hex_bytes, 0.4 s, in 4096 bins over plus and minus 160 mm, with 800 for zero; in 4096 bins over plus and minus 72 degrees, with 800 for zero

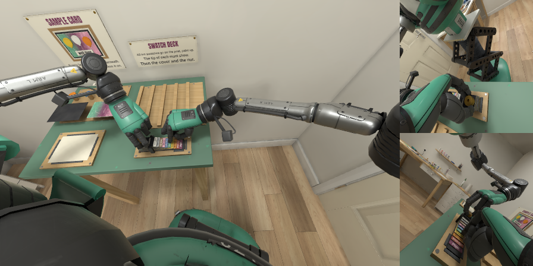R -123 409 255, -50 86 -8, -85 -51 -16, 0, tips 21 44 80, 17 50 125, 6 44 74, -10 40 66, -22 39 60. L -219 383 245, -1 100 1, -63 -1 77, 25, tips 15 -27 124, 24 -67 126, 6 -67 125, -9 -40 62, -22 -39 56. Base. Head 23 47. Camera 1243, -5 82 56, 100 7 0

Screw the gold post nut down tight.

800800800800800800FFF8008008008008008008008008008008008008008008008027FA80D808801315D347FD7EA8008008478018008328007F580183680D80382A800800800800800
